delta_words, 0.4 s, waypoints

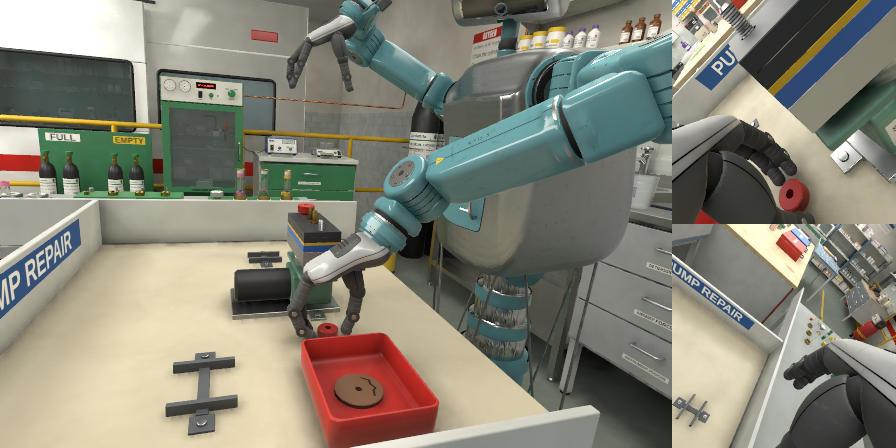R -36 -84 869, 0 100 0, -99 0 -12, 96, tips 15 -12 123, 21 106 124, 4 106 125. L 6 267 494, 0 100 0, 96 0 28, 37, tips 16 -21 125, 24 -73 125, 7 -73 125. Base. Camera 284, 2 24 97, 100 -6 0

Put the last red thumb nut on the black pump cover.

R right 0 L right 0 tipaway 0 close 14t499493499i500509500m500509500 B500500500
